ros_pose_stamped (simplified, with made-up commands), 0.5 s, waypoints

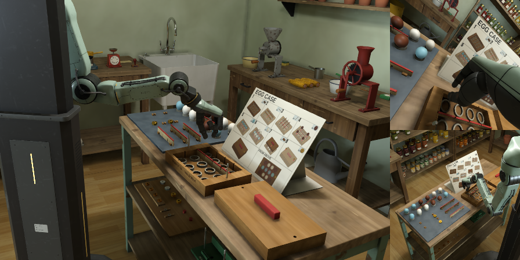R 181 -557 103, 1 -7 -100, 40 -91 7, 6, tips 20 39 149, 21 74 150, 8 53 89, -13 48 79. Base. Camera -1223 -587 674, 93 6 -37, 8 -100 4
pose: {position: {x: 0.1811, y: -0.5573, z: 0.1026}, orientation: {x: 0.978, y: 0.204, z: 0.000, w: 0.037}}
gripper: {position: 0.0057}
thumb: {thumb_x: 0.0195, thumb_y: 0.0386, thumb_z: 0.1487}
index: {index_x: 0.0211, index_y: 0.0741, index_z: 0.1499}
middle: {middle_x: 0.0082, middle_y: 0.0527, middle_z: 0.0889}
ring: {ring_x: -0.0131, ring_y: 0.0484, ring_z: 0.0793}
base: {forward: 0.0000, left: 0.0000, turn_left: 0.000}

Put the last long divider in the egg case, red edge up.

pose: {position: {x: 0.3770, y: -0.5394, z: 0.1029}, orientation: {x: 0.978, y: 0.202, z: 0.013, w: 0.050}}
gripper: {position: 0.0058}
thumb: {thumb_x: 0.0195, thumb_y: 0.0382, thumb_z: 0.1484}
middle: {middle_x: 0.0082, middle_y: 0.0522, middle_z: 0.0883}
ring: {ring_x: -0.0130, ring_y: 0.0485, ring_z: 0.0787}
base: {forward: 0.0002, left: 0.0000, turn_left: 0.000}
